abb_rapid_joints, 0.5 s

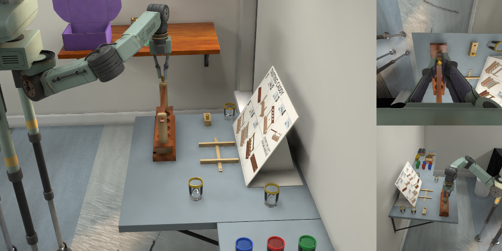R joints 39 112 -75 102 -66 99 -22, 672 134 222, 2 0 -100, 100 0 2, 11. Torso joints 617. Base. Camera 746 -1567 942, 1 87 -49, 100 -3 -2
MoveAbsJ [38.9,111.6,-75.1,102.0,-66.4,98.6,-22.3], vmax, fine, tool0;
g_MoveTo 11.3;
Set_torso [617.3];
Set_base [0.0,0.0,0.0];

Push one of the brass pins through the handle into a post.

MoveAbsJ [39.4,110.5,-76.2,103.6,-67.5,97.3,-21.9], vmax, fine, tool0;
g_MoveTo 6.1;
